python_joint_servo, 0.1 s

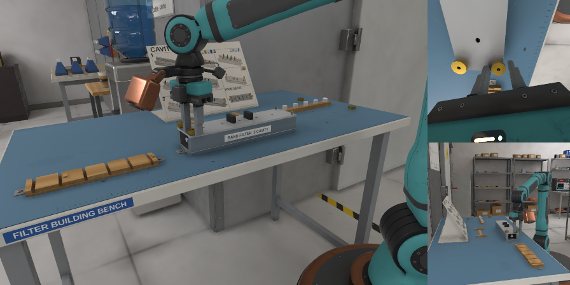R joints -67 -3 110 0 73 -58, 276 512 74, 0 0 -100, -81 -58 0, 36. Camera -412 554 295, 93 -13 -36, -15 -99 -4
arm.servo_j([-1.174, -0.050, 1.918, -0.001, 1.270, -1.015])
arm.gripper.move(0.036)

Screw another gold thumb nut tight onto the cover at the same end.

arm.servo_j([-1.173, -0.049, 1.917, 0.000, 1.271, -1.052])
